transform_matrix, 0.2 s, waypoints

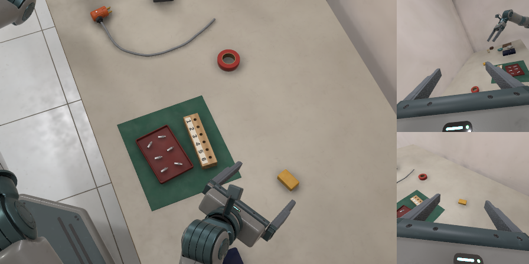R 578 -368 227, 76 33 -57, 36 -93 -5, 128. L 656 294 320, 33 -94 -7, -91 -30 -29, 128. Camera 168 -772 1514, 25 40 -88, 86 -51 1
right matrix: 0.544 0.361 0.757 0.578 0.164 -0.931 0.326 -0.368 0.823 -0.054 -0.566 0.227; gripper: 0.128
left matrix: -0.255 -0.908 0.332 0.656 -0.163 -0.298 -0.940 0.294 0.953 -0.294 -0.072 0.320; gripper: 0.128

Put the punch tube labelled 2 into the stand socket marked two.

right matrix: 0.685 0.285 0.670 0.584 0.151 -0.956 0.251 -0.324 0.713 -0.071 -0.698 0.174
left matrix: -0.256 -0.908 0.332 0.656 -0.162 -0.298 -0.941 0.294 0.953 -0.295 -0.071 0.320
